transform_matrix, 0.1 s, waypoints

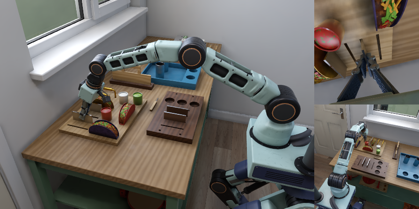R 808 43 57, 40 -2 -92, 4 100 0, 4. Base. Camera 256 840 707, 22 -81 -54, -96 -27 2
matrix: -0.916 0.041 0.399 0.808 0.037 0.999 -0.018 0.043 -0.400 -0.001 -0.917 0.057; gripper: 0.004
base: 0.000 0.000 0.000

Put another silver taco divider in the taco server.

matrix: -0.914 0.040 0.404 0.806 0.037 0.999 -0.016 0.042 -0.404 0.000 -0.915 0.086; gripper: 0.000
base: 0.000 0.000 -0.001
